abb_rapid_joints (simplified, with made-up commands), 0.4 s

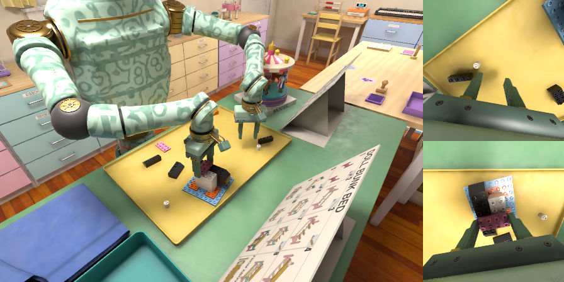R joints 80 13 -87 80 105 -102 -93, 502 -31 85, 0 1 -100, 22 -98 -1, 64. L joints 82 41 -93 95 104 -92 37, 496 211 72, 0 -1 -100, -71 -71 1, 47. Torso joints 304. Base. Camera 883 -386 598, -55 56 -62, 72 69 -1
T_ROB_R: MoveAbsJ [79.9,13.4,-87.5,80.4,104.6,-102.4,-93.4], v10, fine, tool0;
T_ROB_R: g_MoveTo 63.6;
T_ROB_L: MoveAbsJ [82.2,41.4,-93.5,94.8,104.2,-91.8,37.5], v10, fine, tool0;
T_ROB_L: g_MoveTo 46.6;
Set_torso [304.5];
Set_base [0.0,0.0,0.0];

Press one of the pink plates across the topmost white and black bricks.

T_ROB_R: MoveAbsJ [79.9,13.8,-87.4,81.0,104.9,-102.3,-93.3], v10, fine, tool0;
T_ROB_R: g_MoveTo 74.1;
T_ROB_L: MoveAbsJ [82.4,41.5,-93.5,95.1,104.3,-91.9,37.7], v10, fine, tool0;
Set_base [0.0,0.1,0.0];
